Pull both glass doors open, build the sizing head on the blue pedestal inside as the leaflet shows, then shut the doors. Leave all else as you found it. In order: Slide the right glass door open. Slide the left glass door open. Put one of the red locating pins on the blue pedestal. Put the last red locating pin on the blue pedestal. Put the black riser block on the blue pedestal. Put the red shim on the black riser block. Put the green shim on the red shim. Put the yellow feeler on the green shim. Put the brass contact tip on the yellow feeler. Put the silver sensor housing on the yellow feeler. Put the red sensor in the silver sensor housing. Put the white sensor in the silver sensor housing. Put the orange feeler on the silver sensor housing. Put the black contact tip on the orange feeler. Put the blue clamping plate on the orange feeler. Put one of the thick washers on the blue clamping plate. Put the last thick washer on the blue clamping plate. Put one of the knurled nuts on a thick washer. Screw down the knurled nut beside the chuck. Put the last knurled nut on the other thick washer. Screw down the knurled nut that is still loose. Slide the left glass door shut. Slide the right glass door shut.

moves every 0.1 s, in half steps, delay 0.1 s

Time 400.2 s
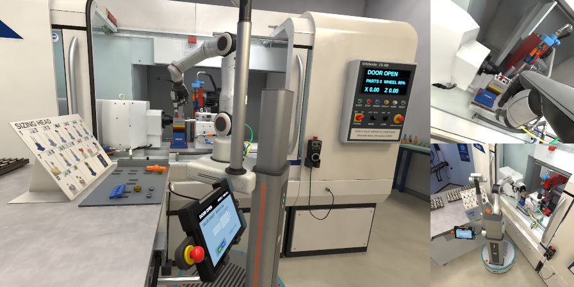C512 R434523610499600503498497600000t521551676i523581678m509562605r486557593l470555584e516440507

R458528376496476500500i500501500
R458528376496476500500
R457526378496476500500
R457528378496476500500
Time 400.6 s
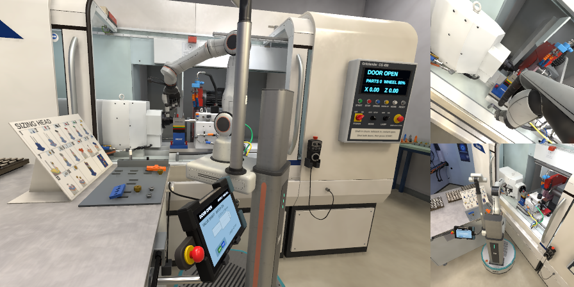C512 R425529583500600503481497598001t521550677i523583678m509562606r486557594l470555584e525441501

R456528376494476501500
R457528378494476501500
R459528377494474501500
R458528380496476500500
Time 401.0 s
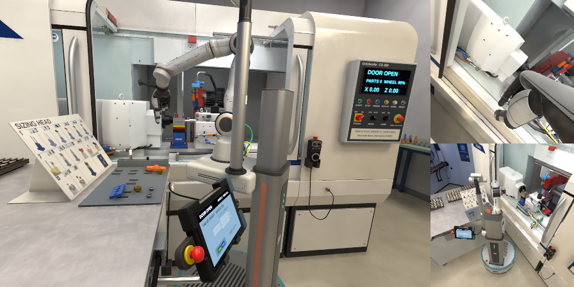C512 R416535556500600503464497593001t521550677i523583678m509562606r486557594l470555584e529441502

R458528380496476500500
R458530380494476501500
R458536385494478501500
R460546402496482500500
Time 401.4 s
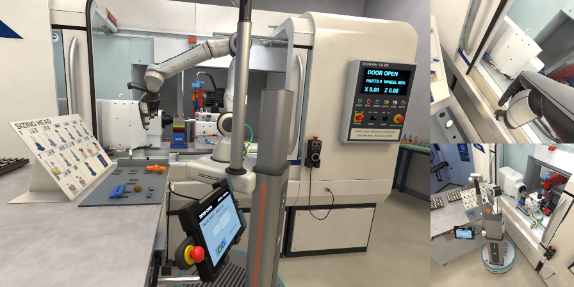C512 R408541533500600503450498586001t521550677i523583678m509562606r486557594l470555584e525441504

R464556418496486500500
R470560439
R479554461496496500500
R486542476
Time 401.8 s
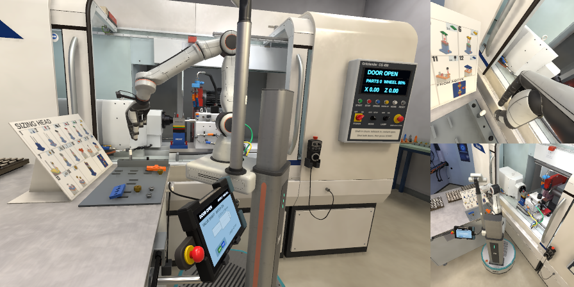C512 R399553512500600502440499580001t521550677i523583678m509562606r486557594l470555584e513441503

R490528485
R495514494
hold
hold
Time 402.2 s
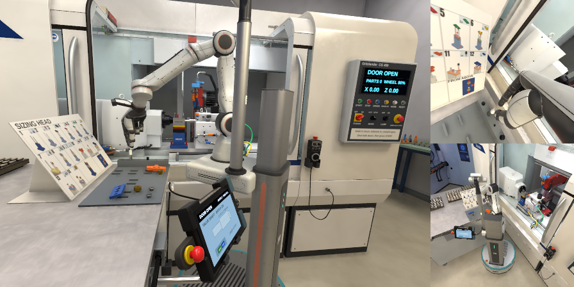C512 R396560507501600501439500579001t521550677i523583678m509562606r486557594l470555584e507441502

hold
hold
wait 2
R503500505
hold
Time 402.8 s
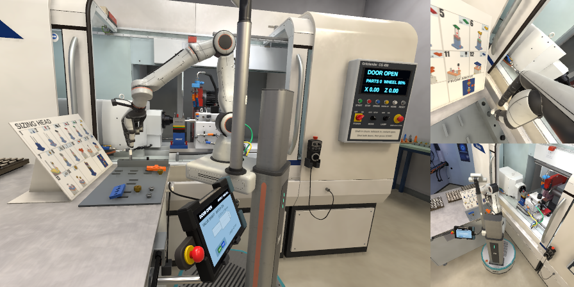C512 R396560508500600500439500579001t521550677i523583678m509562606r486557594l470555584e507441502

R502498504
hold
hold
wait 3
R503504501t500496500i499505500
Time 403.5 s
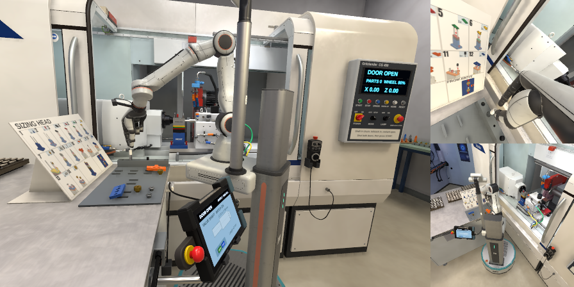C512 R396560508500600500439500579001t521550677i523583678m509562606r486557594l470555584e507441502

R501508502
R501520502499500503500
R501528502
R503530501
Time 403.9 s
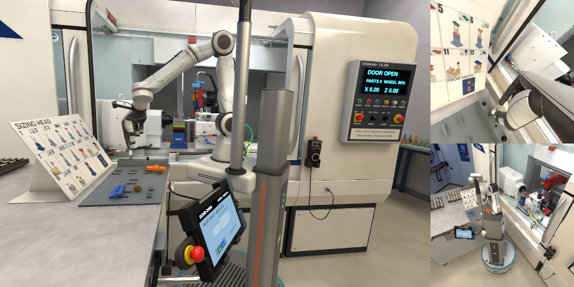C512 R396563508500600500439500579007t521546677i522587678m509562606r486557594l470555584e506441502

R502526499
R503518501
R503510501
R503504501
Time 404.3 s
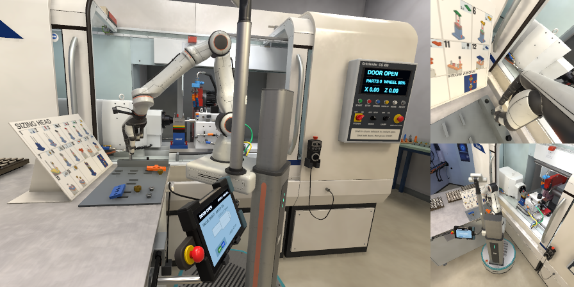C512 R396568508499600500439500579007t521546677i522587678m509562606r486557594l470555584e502442501

hold
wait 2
Rt501506500i501496500
hold
Rt500506500i500495500
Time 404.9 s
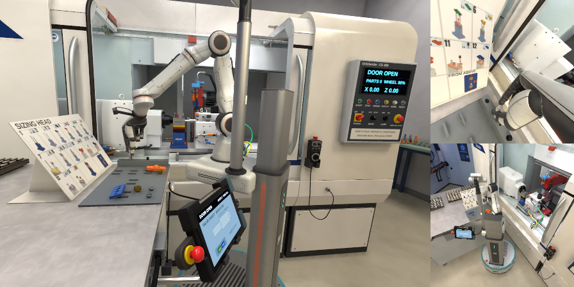C512 R396569508499600500439500579006t521547677i522586678m509562606r486557594l470555584e502442501

Rt500505500i500495500
Rt500503499i500497499m500500499
Rt501506498i501494498m500500496r500500497l500500497
Rt501509497i501492497m500499495r500500496l501501496
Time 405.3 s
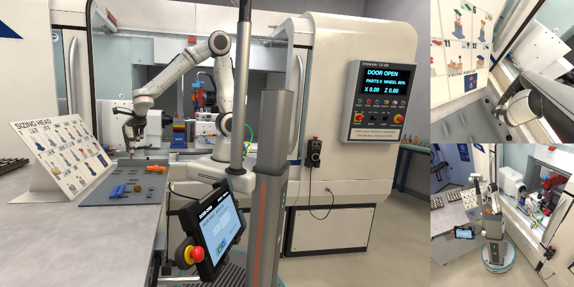C512 R396569508499600500439500579000t521551677i522583679m509562606r486557594l470555584e502442501

Rm500500495r500500496
R501498502t501510497i502491497m500500495r500500496l501501496
Rm500500496r500500496
Rm500500496r500500496l501501497
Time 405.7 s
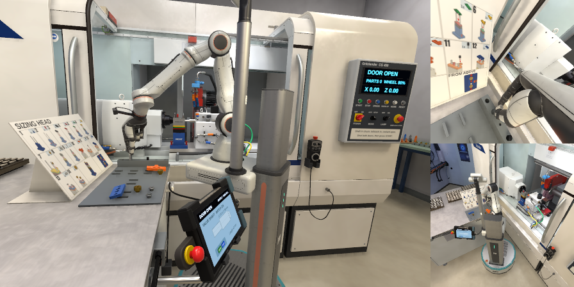C512 R396569508499600500439500579000t521552677i523582678m509562599r486557589l470557580e502442501

Rm500500496r499501496l500501497
R503494501m500500496r499501496l500501497
R503488501m500500496r500501496l500501497
R503478501m500500496r500501497l500501497
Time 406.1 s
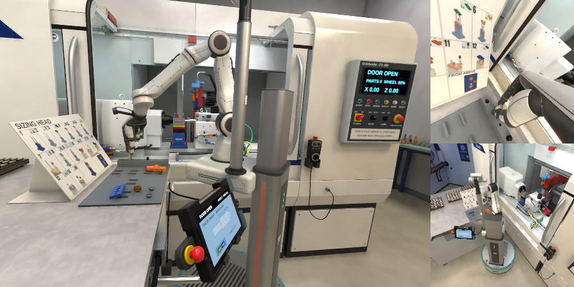C512 R396569508499600500439500579000t522552677i523582678m509562594r486558584l470558575e502442501

R501466502
R501458502m500501497r499502498
R502458504
R504466503
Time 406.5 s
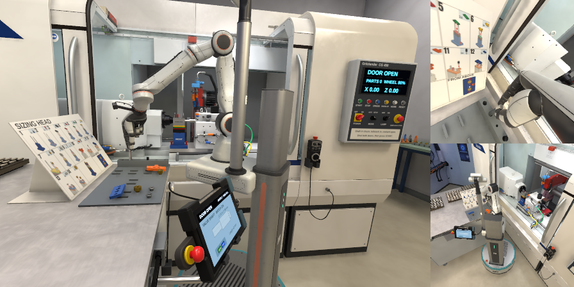C512 R396563508499600500439500579000t522552677i523582678m509562591r486558581l469559573e506441502

R503474501m500501500r500502499
R500482500
R501490502
hold
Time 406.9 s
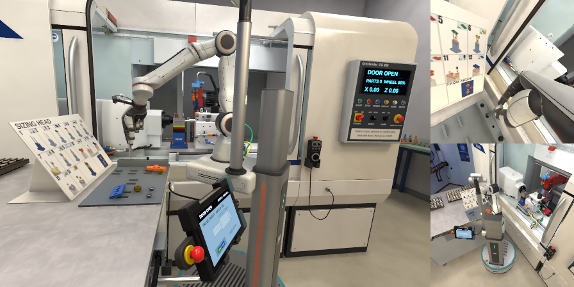C512 R396557508499600500439500579000t522552677i523582678m509564589r486561579l469559572e509441502

hold
hold
hold
R504478503
R504458507
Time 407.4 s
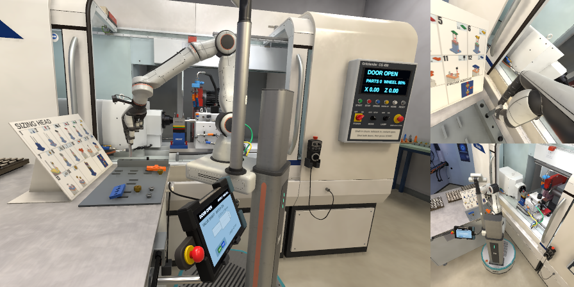C512 R396556508499600500439500579000t522552677i523582678m509564589r486561579l469559572e509441502

R510440529500504500500
R518436554500510500500
R527438585500514500500
R534448608500516500500
